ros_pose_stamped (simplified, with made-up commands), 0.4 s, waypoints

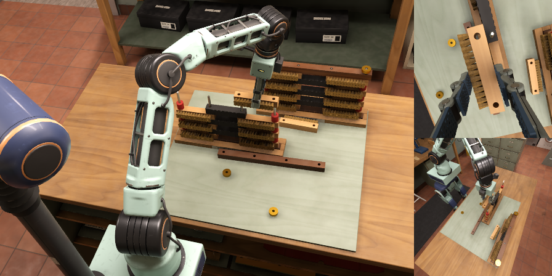R 584 -147 1119, 0 15 -99, 100 -2 -1, 39. Base. Camera -403 -382 2131, 60 26 -76, 27 -96 -11
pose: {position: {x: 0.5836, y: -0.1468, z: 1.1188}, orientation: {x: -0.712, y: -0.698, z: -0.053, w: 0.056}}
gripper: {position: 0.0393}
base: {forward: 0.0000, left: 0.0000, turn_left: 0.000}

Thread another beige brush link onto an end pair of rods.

pose: {position: {x: 0.6049, y: -0.1444, z: 1.1170}, orientation: {x: -0.706, y: -0.704, z: -0.053, w: 0.057}}
gripper: {position: 0.0302}
base: {forward: -0.0001, left: 0.0001, turn_left: 0.000}
